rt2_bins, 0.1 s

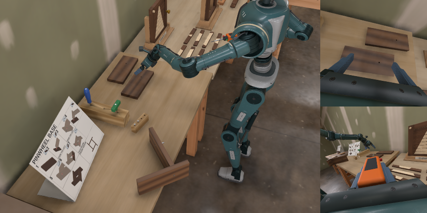R 212 -235 977, 72 69 -1, 69 -72 0, 42. L 650 232 940, 63 -1 -77, -1 -100 1, 110. Base. Camera -123 1676 2240, 29 -64 -71, -92 -39 -2

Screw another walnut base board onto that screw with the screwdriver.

0 128 128 128 128 128 128 182 128 129 119 128 128 128 0 128 128 128
